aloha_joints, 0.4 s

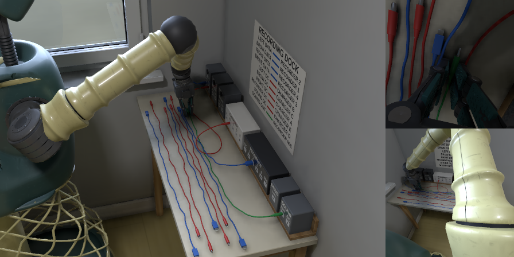R joints 119 0 47 97 -67 -48 -2, 704 150 782, 12 -1 -99, 98 -16 12, 15. Torso joints 534. Base. Camera 76 -1419 1904, 31 75 -59, 92 -38 0
[2.076, 0.005, 0.815, 1.699, -1.170, -0.840, -0.027, 0.13, 0.534, 0.000, 0.000, 0.000]

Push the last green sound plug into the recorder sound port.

[2.016, 0.041, 0.856, 1.638, -1.072, -0.917, -0.148, 0.13, 0.534, 0.000, 0.000, 0.000]
